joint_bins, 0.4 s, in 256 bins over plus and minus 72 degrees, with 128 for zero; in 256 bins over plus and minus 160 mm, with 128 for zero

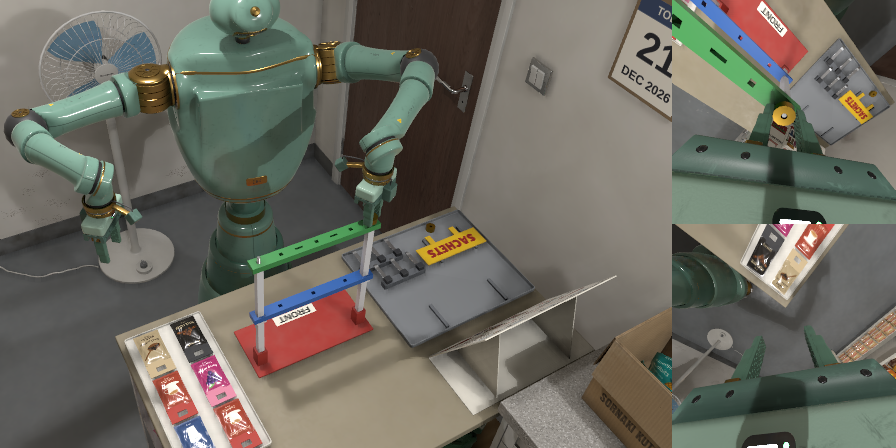R joints 94 76 -83 108 -128 121 -69, 399 -411 352, 1 0 -100, 87 -49 0, 55. L joints 121 27 -116 81 146 -99 115, 520 175 404, 1 1 -100, -63 78 0, 29. Torso joints 453. Base. Camera 1577 -382 1543, -65 29 -70, 34 94 7

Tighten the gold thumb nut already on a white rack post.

128 128 128 128 128 128 128 127 115 132 149 128 122 111 54 59 128 128 128 128
